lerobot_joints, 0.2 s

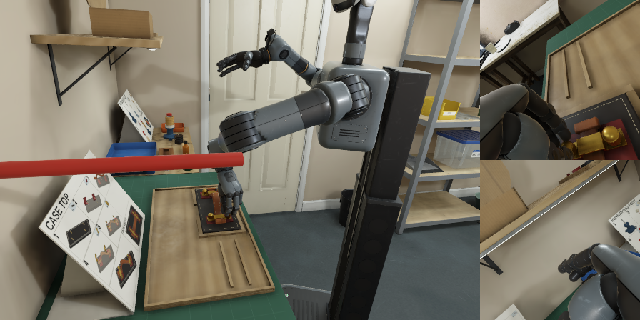R joints 9 81 21 136 -103 52 -75, 462 -118 1330, 35 85 -40, 91 -40 -5, 96, tips 17 -13 122, 29 106 123, 6 107 125, -18 107 121. L joints 64 45 -91 108 87 -101 -148, 403 160 877, 0 1 -100, 67 -74 -1, 7, tips 17 -36 123, 25 -60 125, 6 -59 125, -13 -41 62. Torso joints 753. Base. Camera 218 1036 1440, 15 -91 -38, -98 -19 5
{"right_j1.pos": 8.7, "right_j2.pos": 80.8, "right_j3.pos": 20.8, "right_j4.pos": 136.4, "right_j5.pos": -103.3, "right_j6.pos": 52.3, "right_j7.pos": -74.7, "right_grip.pos": 100, "right_thumb_x.pos": 16.8, "right_thumb_y.pos": -12.7, "right_thumb_z.pos": 121.9, "right_index_x.pos": 29.1, "right_index_y.pos": 106.0, "right_index_z.pos": 123.5, "right_middle_x.pos": 5.6, "right_middle_y.pos": 107.0, "right_middle_z.pos": 124.6, "right_ring_x.pos": -18.0, "right_ring_y.pos": 106.8, "right_ring_z.pos": 121.1, "left_j1.pos": 64.2, "left_j2.pos": 44.7, "left_j3.pos": -90.8, "left_j4.pos": 108.3, "left_j5.pos": 86.7, "left_j6.pos": -100.7, "left_j7.pos": -148.2, "left_grip.pos": 8, "left_thumb_x.pos": 16.9, "left_thumb_y.pos": -35.6, "left_thumb_z.pos": 123.4, "left_index_x.pos": 24.6, "left_index_y.pos": -59.6, "left_index_z.pos": 125.4, "left_middle_x.pos": 5.6, "left_middle_y.pos": -59.4, "left_middle_z.pos": 124.7, "left_ring_x.pos": -13.3, "left_ring_y.pos": -41.3, "left_ring_z.pos": 62.1, "t1.pos": 752.6, "forward.pos": 0.0, "left.pos": 0.0, "turn_left.pos": 0.0}

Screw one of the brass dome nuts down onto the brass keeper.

{"right_j1.pos": 9.0, "right_j2.pos": 80.9, "right_j3.pos": 20.6, "right_j4.pos": 136.3, "right_j5.pos": -103.2, "right_j6.pos": 52.3, "right_j7.pos": -74.6, "right_grip.pos": 100, "right_thumb_x.pos": 16.8, "right_thumb_y.pos": -12.7, "right_thumb_z.pos": 121.9, "right_index_x.pos": 29.1, "right_index_y.pos": 105.9, "right_index_z.pos": 123.5, "right_middle_x.pos": 5.6, "right_middle_y.pos": 107.0, "right_middle_z.pos": 124.6, "right_ring_x.pos": -18.0, "right_ring_y.pos": 106.8, "right_ring_z.pos": 121.1, "left_j1.pos": 63.2, "left_j2.pos": 45.8, "left_j3.pos": -87.7, "left_j4.pos": 105.4, "left_j5.pos": 92.8, "left_j6.pos": -98.6, "left_j7.pos": -140.6, "left_grip.pos": 13, "left_thumb_x.pos": 16.9, "left_thumb_y.pos": -32.7, "left_thumb_z.pos": 123.4, "left_index_x.pos": 24.6, "left_index_y.pos": -62.6, "left_index_z.pos": 125.4, "left_middle_x.pos": 5.6, "left_middle_y.pos": -62.4, "left_middle_z.pos": 124.7, "left_ring_x.pos": -13.3, "left_ring_y.pos": -41.3, "left_ring_z.pos": 63.4, "t1.pos": 752.1, "forward.pos": -0.1, "left.pos": 0.0, "turn_left.pos": 0.0}
